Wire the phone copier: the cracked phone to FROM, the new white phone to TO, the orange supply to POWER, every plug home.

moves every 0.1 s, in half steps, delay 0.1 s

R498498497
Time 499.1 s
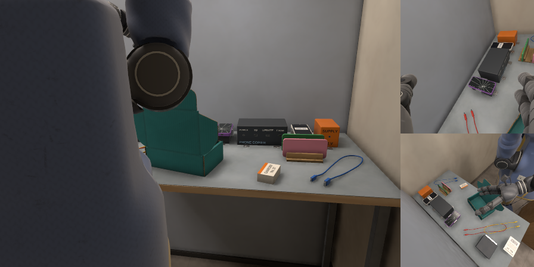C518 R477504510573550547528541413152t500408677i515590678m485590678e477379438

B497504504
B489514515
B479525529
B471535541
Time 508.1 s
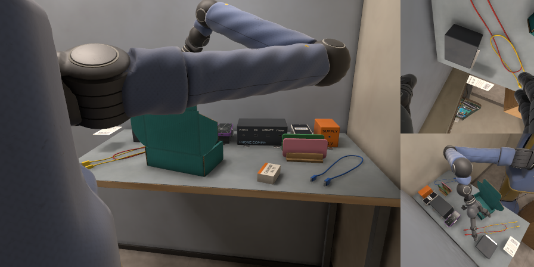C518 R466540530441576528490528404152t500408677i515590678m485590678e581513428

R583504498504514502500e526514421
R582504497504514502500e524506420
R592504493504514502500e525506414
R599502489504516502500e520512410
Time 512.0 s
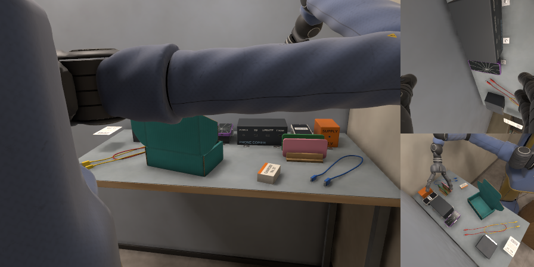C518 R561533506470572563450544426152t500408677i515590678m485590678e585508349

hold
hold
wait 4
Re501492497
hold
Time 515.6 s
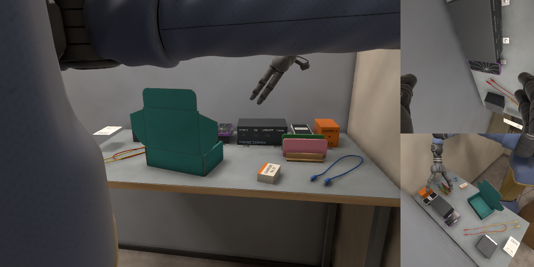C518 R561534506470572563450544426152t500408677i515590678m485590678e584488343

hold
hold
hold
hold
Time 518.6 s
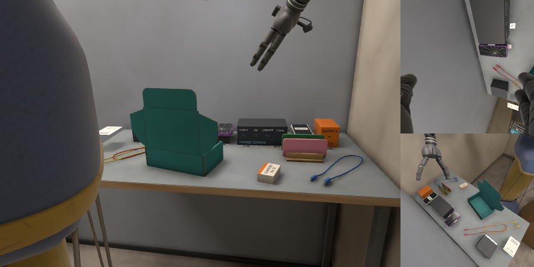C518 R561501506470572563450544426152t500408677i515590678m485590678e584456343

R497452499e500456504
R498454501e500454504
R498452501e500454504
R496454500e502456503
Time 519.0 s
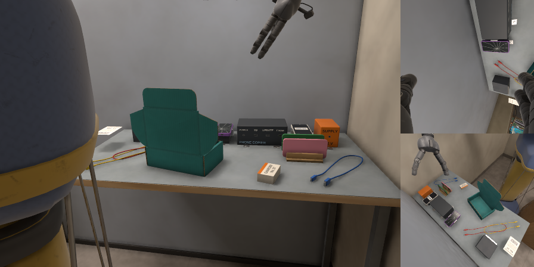C518 R561492506470572563450544426152t500408677i515590678m485590678e584449343

R496458500e502460503
R497464499e502468503
R497472499e502468503
hold
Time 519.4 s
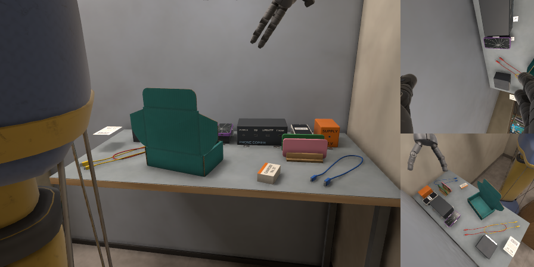C518 R561484506470572563450544426152t500408677i515590678m485590678e584440343

hold
hold
R498494501
hold
hold
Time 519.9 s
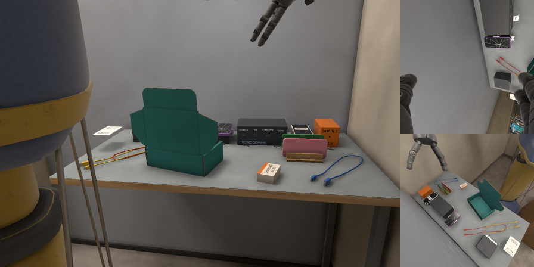C518 R561484506470572563450544426152t500408677i515590678m485590678e584438343

R501508495496500498500
R506528487491498494500
R514552477485496491500
R522572470481494488500e504476518
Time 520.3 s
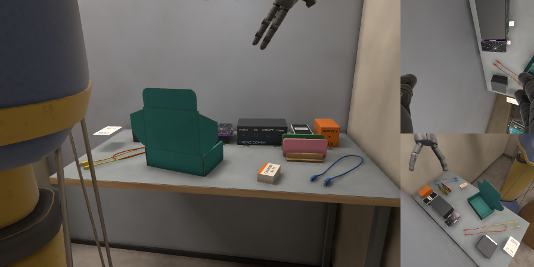C518 R562488504471575559452542423152t500408677i515590678m485590678e584436343

R524584467477494486500e504472530
R526588465474494485500e509468534
R526590463473492483500e508466544
R526590463473492483500e509470549
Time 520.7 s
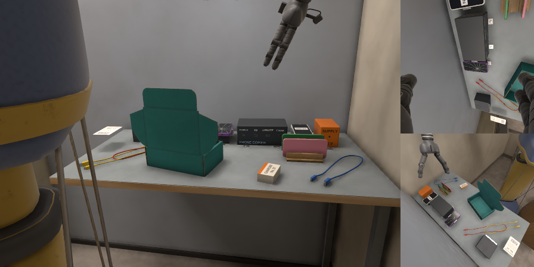C518 R569508496477587544460533415152t500408677i515590678m485590678e585430348

R525588464473492486500e509476558
R526590463473494486500e509478560
R525590464473494486500e509482565
R526590463472492484500e509488569
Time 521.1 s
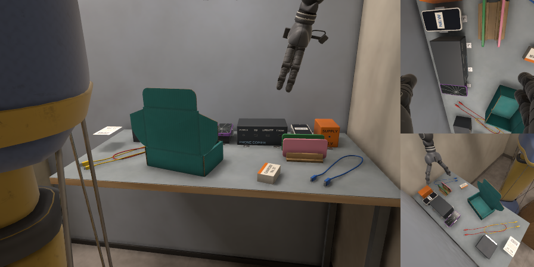C518 R576531487485596523468517407152t500408677i515590678m485590678e587423361

R526590465473492486500e509494579
R526590465473492486500e507498580
R524584467476492487500e504500580
R521574469477492489500e503506578
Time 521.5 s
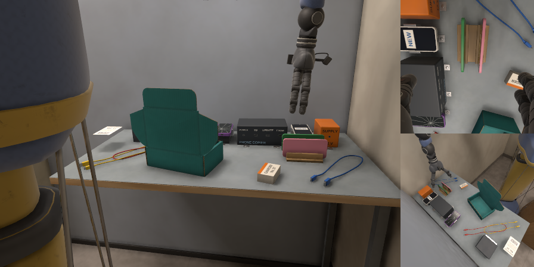C518 R582549479492600505475503403152t500408677i515590678m485590678e588422372

R517556473480494491500e502508564
R512542481487496494500
R506526487492498495500
hold
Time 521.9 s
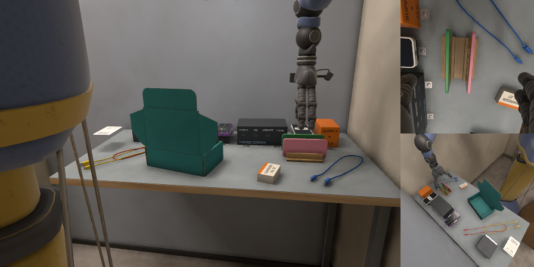C518 R586562474498600492478492403152t500408677i515590678m485590678e588423385

hold
hold
hold
hold
R499496498
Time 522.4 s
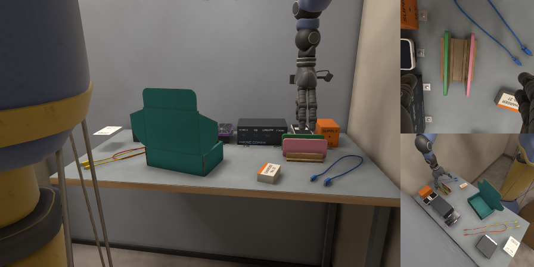C518 R586562474498600492478491403152t500408677i515590678m485590678e588423386

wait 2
R499498498
R503502498494500501500
R508508498486500504500
R511518498482500504500
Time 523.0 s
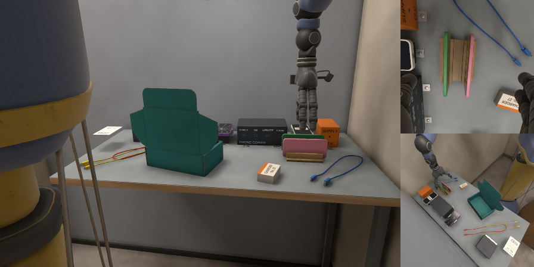C518 R586562474498599490479490403152t500408677i515590678m485590678e588423387

R511528498480500503500
R506544499
R501556497496500500500
R500558496
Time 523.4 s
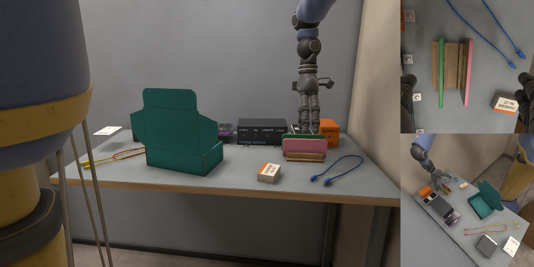C518 R589571474495597478479477405152t500408677i515590678m485590678e587427402

R499554498
R498542497
R498532497e498516520
R499522498
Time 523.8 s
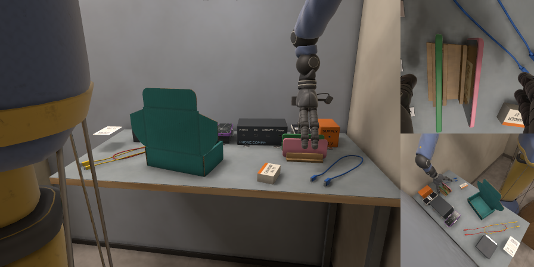C518 R589582473495597477479477405152t500408677i515590678m485590678e586430407

R498514497
R496504490
R495498484
R494496478
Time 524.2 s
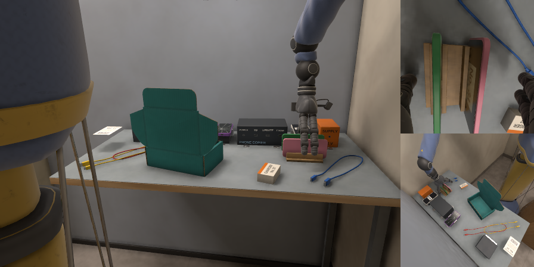C518 R588586473495597477479477405152t500408677i515590678m485590678e586431408

R493496474
R493496474
R492496472
R494496471
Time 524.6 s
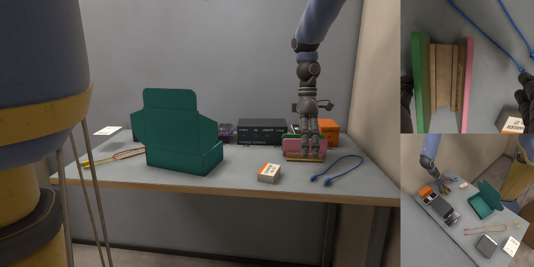C518 R587586468495597478479477405152t500408676i515590678m485590678e587428404

R493496469
R491496470
R492496472t500504502
R494496475
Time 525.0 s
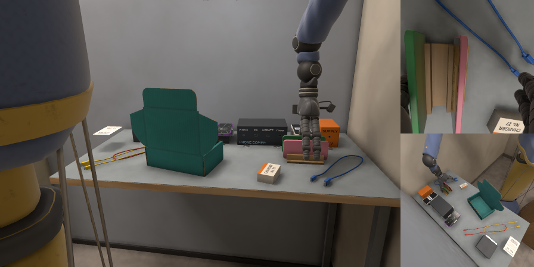C518 R586586463495597478479477405152t500405675i515590678m485590678e587427401

R496498482t500505502
R497498488t500505502
hold
Rt500506502
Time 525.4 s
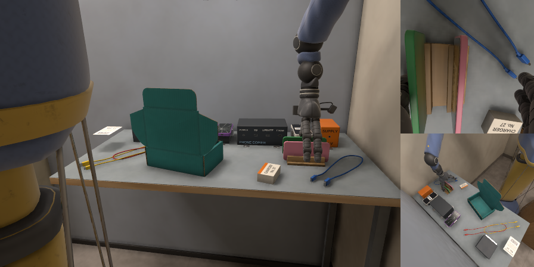C518 R585586460495597478479477405152t500406676i515590678m485590678e587426399

hold
R499496498t500503502i500496500m500496500e500510504
R499492505t500500501i500488500m500488500
R501484513
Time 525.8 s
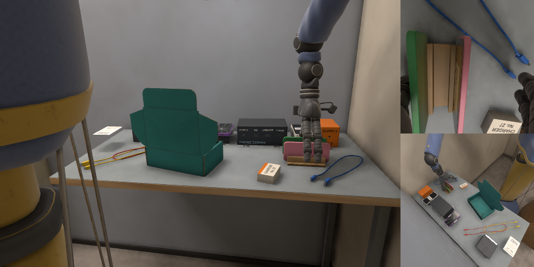C518 R586586460495597478479477405152t500408677i515588678m485588678e587427398

R503472517t500500499i500490499m500490499
R502458515t500500499i500490499m500490499
R502438511i500489500m500489500
R500420507i500488500m500488500e503490470
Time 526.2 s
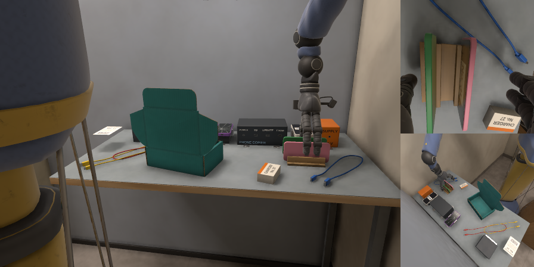C518 R586580463495597478479477405143t500409677i515574678m485574678e588426397

R500408500503494501500i500487500m500487500
R500412488504486502500i500488500m500488500
R498450459508468505500i500488500m500488500
R499490433514448508500i500488500m500488500e498472424
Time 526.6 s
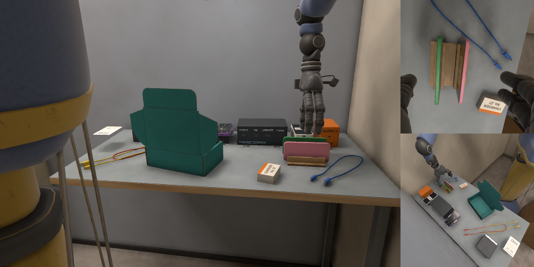C518 R587563463496598480484479404129t500408676i515559678m485559678e588421387

R499510418516440507500t500511503i500495500m500495500e495472412
R498512417518438506500t500504500i500498500m500498500e491468412
R497514418516438504500t500511500i500497500m500497500e488470418
R497520422515440502500t500515498e486472424
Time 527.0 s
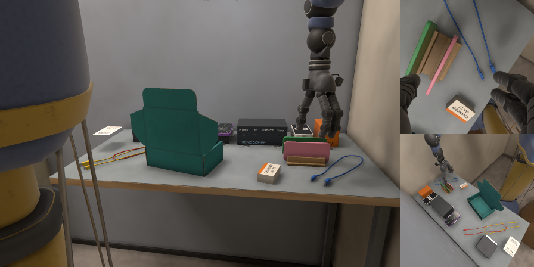C518 R587564446498600490532491406113t500415678i515550678m485550678e586411364

R496544432514448501500t500519499e490488450
R497564445512458500500t500519499e497506476
R498566471507476500500t500517500e504522500
R499554491503492501500t500515500e509530518
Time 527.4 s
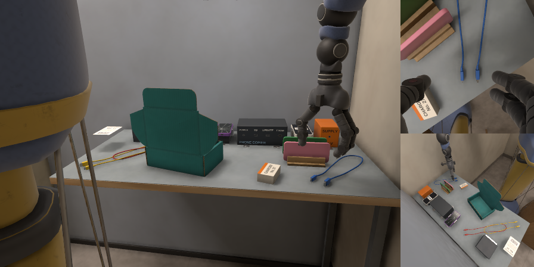C518 R587573433500600499562499421092t500433677i515548678m485548678e584410356

R497540499t500512500
R497526502t500510499i500490499m500490499
R497512499t500502500i500499500m500499500
Rt500501500i500502500m500502500
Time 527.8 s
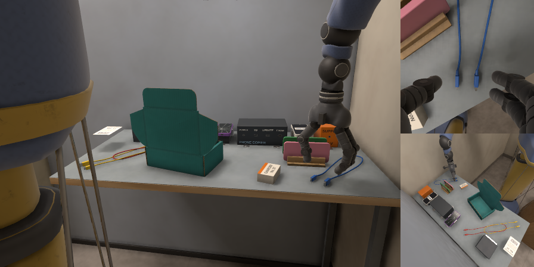C518 R587583432500600500564500424074t500450676i515546678m485546678e586414359

hold
Ri500503500m500503500
hold
hold
R497498502
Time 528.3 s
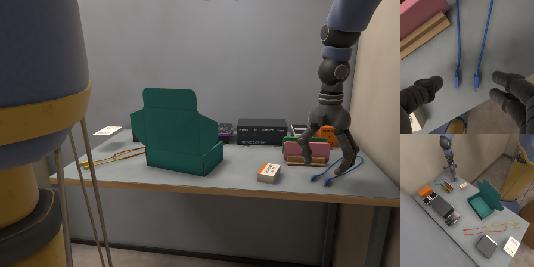C518 R587583432500600500564500423074t500451676i515547678m485547678e586414360

R498498504
hold
hold
hold
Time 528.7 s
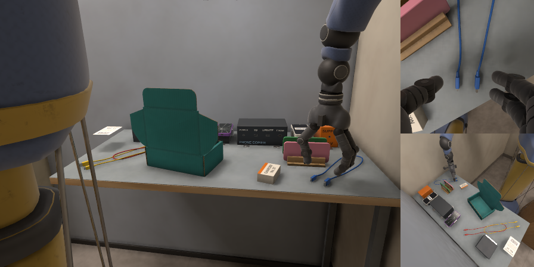C518 R587584432500600500564500423074t500451676i515547678m485547678e586414360

R491498508
R482496516503498501500
R473496528504498502500e504514514
R469498533504498502500e505518516
R471508529e506520522
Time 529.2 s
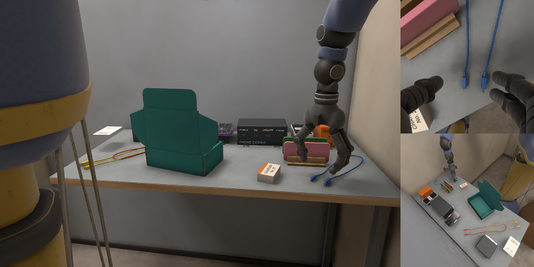C518 R583583437499600502565502424074t500451676i515547678m485547678e586416362

R477518524501498502500
R485522514
R496520505
R499516498502500499500
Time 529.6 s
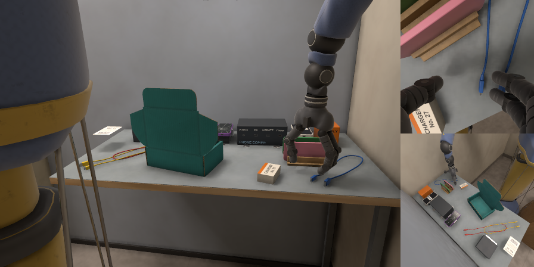C518 R579587441498600502566503425074t500451676i515547678m485547678e587419366

R497512499
R497508499
R497506499
hold
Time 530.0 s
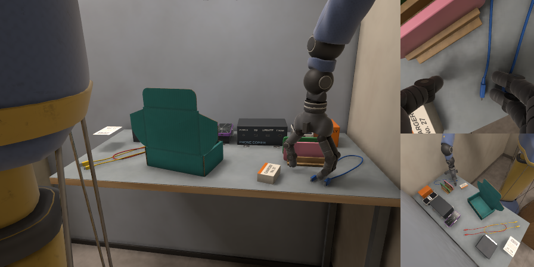C518 R579590441498600503566503425074t500451676i515547678m485547678e588420368

hold
hold
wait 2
R499496498
hold
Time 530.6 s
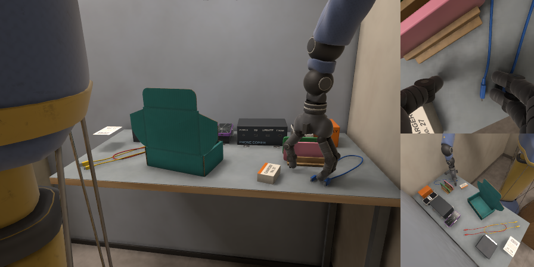C518 R579591441498600503566504425074t500451676i515547678m485547678e588420368

hold
hold
R497500499
R497504499
hold
